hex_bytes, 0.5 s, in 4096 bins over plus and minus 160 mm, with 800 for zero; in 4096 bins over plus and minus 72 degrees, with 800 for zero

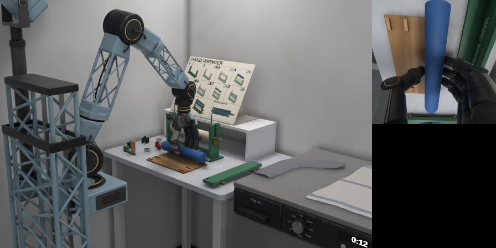R -7 701 2133, 0 100 1, 70 0 71, 38, tips 0 -32 175, 30 29 178, 0 29 178, -30 29 178. Camera 754, 0 26 96, 100 0 0

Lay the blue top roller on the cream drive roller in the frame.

9668ED20370E7FA801D9A800800800800800800800800800800800800
